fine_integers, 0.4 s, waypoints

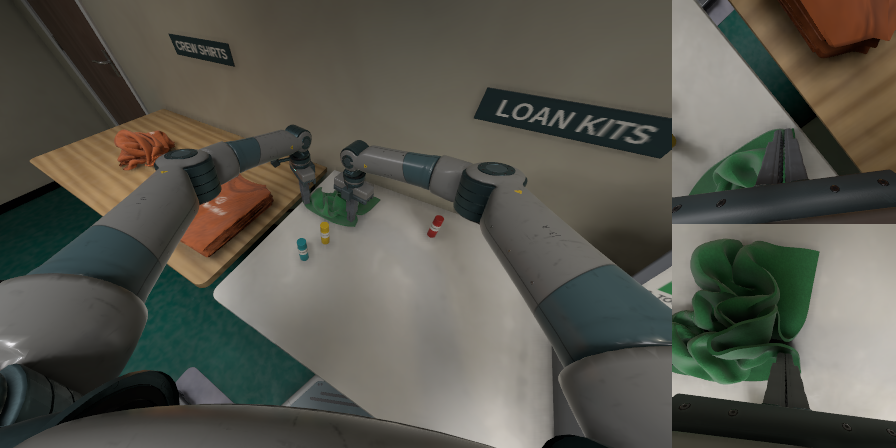R 703 23 25, 0 0 -100, -52 -85 0, 0. L 775 209 25, 0 0 -100, 81 58 0, 4. Base. Head 7 49. Camera 136 11 638, 65 8 -76, 12 -99 0
70260,2279,2480,-30218,8565,-55,34,77510,20915,2467,-14326,-27927,50,442,0,0,0,1211,8510

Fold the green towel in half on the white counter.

69866,1820,5414,-30239,8576,-40,517,77389,20992,5446,-14326,-27927,71,0,6,-1,-1,1208,8496
